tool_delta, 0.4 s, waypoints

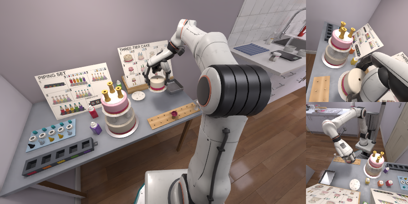R 27 415 571, 5 99 -9, -98 7 19, 80, tips 21 16 177, 34 117 178, 9 117 178, -14 61 79, -31 59 72. Base. Camera 1460, 0 72 70, 100 0 0

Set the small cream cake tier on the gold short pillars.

R591596405504505506485t501527497i499486499m500488498r500500500l501500500 B500500500
